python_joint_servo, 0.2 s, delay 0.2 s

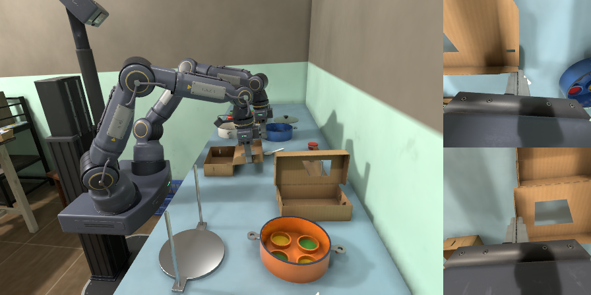R joints -30 39 -12 76 -14 68 24, 542 -67 78, 11 0 -99, -1 100 0, 0. L joints -9 41 6 64 -26 75 14, 599 156 84, 11 -1 -99, 9 100 0, 0. Torso joints 353. Base. Camera 575 -884 457, -14 92 -38, 99 13 -6
right.servo_j([-0.527, 0.676, -0.208, 1.318, -0.250, 1.189, 0.427])
right.gripper.move(0.000)
left.servo_j([-0.157, 0.719, 0.106, 1.109, -0.447, 1.310, 0.239])
left.gripper.move(0.000)
torso.move(0.353)
base.move(0.000, 0.000, 0.000)

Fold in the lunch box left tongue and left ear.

right.servo_j([-0.528, 0.675, -0.208, 1.320, -0.251, 1.187, 0.428])
left.servo_j([-0.141, 0.730, 0.148, 1.096, -0.474, 1.329, 0.015])
left.gripper.move(0.008)
